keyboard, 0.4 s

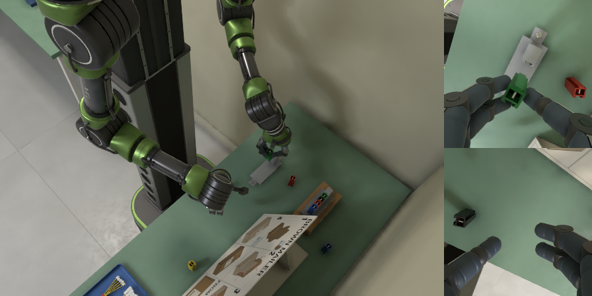R 16 1118 478, 0 100 0, -14 0 -99, 35, tips 0 -27 145, 12 26 147, -12 26 147. L 191 1121 656, -4 100 4, 92 5 -40, 10, tips 0 13 145, 12 -16 149, -12 -13 147. Base. Camera 2019, 2 86 51, 100 -2 0

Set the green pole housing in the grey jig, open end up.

R> x1 L> d11 f16 w2 i4 q2 j3 x10
